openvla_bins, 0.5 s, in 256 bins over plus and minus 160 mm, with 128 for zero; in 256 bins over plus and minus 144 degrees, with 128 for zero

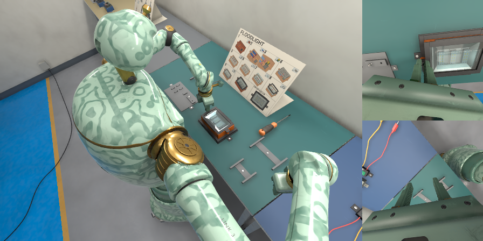R 338 229 592, 18 56 81, -98 8 16, 52. L 141 -67 989, 18 57 80, 22 77 -60, 8. Base. Camera 855, -18 -57 -81

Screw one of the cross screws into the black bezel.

128 128 128 128 128 128 120 128 128 128 138 160 174 14 128 128 128
